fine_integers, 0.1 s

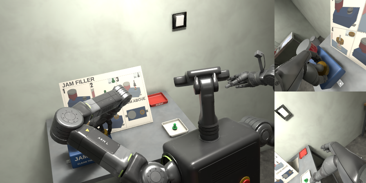R 350 -364 242, 57 67 -47, 63 -73 -27, 96, tips 15 -12 123, 21 106 124, 4 106 125, -13 107 122, -28 104 102. L 495 231 114, 0 0 -100, -39 -92 0, 45, tips 16 -16 125, 24 -77 126, 6 -76 125, -10 -42 56, -22 -42 51. Base. Camera -510 521 955, 77 -37 -53, -47 -88 -7
34969,-36381,24190,-22038,-6311,-11479,9600,1493,-1203,12307,2112,10564,12424,394,10632,12533,-1255,10668,12163,-2815,10435,10223,49495,23061,11424,-30767,6293,-32,4507,1627,-1632,12456,2361,-7661,12570,595,-7615,12506,-1007,-4246,5607,-2181,-4160,5085,0,0,0

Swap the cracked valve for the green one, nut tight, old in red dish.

34959,-36379,24193,-22035,-6331,-11490,9600,1492,-1200,12307,2112,10562,12425,393,10631,12533,-1256,10666,12164,-2816,10434,10224,49493,22991,11644,-31388,307,-13,2987,1637,-3022,12248,2238,-6857,12464,597,-7035,12350,-1055,-4200,5663,-2142,-4161,5077,6,3,-1
